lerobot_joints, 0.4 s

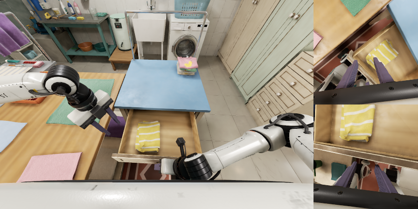R joints 58 34 -114 133 -152 65 117, 214 -29 751, 10 33 -94, -5 -94 -34, 58. L joints 89 61 -96 128 -91 78 124, 352 198 912, 0 -14 -99, 84 -54 7, 50. Torso joints 377. Base. Head 0 52. Camera 145 0 1339, 61 0 -79, 0 -100 0
{"right_j1.pos": 58.1, "right_j2.pos": 33.6, "right_j3.pos": -114.4, "right_j4.pos": 133.3, "right_j5.pos": -152.1, "right_j6.pos": 65.4, "right_j7.pos": 117.1, "right_grip.pos": 45, "left_j1.pos": 88.9, "left_j2.pos": 60.7, "left_j3.pos": -95.7, "left_j4.pos": 127.7, "left_j5.pos": -91.2, "left_j6.pos": 77.8, "left_j7.pos": 124.0, "left_grip.pos": 39, "t1.pos": 376.9, "forward.pos": 0.0, "left.pos": 0.0, "turn_left.pos": 0.0, "pan.pos": 0.1, "tilt.pos": 52.1}

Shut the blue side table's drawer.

{"right_j1.pos": 57.5, "right_j2.pos": 33.2, "right_j3.pos": -114.4, "right_j4.pos": 132.2, "right_j5.pos": -152.6, "right_j6.pos": 64.9, "right_j7.pos": 116.9, "right_grip.pos": 43, "left_j1.pos": 88.9, "left_j2.pos": 60.6, "left_j3.pos": -95.7, "left_j4.pos": 127.6, "left_j5.pos": -91.1, "left_j6.pos": 77.9, "left_j7.pos": 124.0, "left_grip.pos": 39, "t1.pos": 376.8, "forward.pos": 0.0, "left.pos": 0.0, "turn_left.pos": 0.0, "pan.pos": 0.1, "tilt.pos": 52.1}
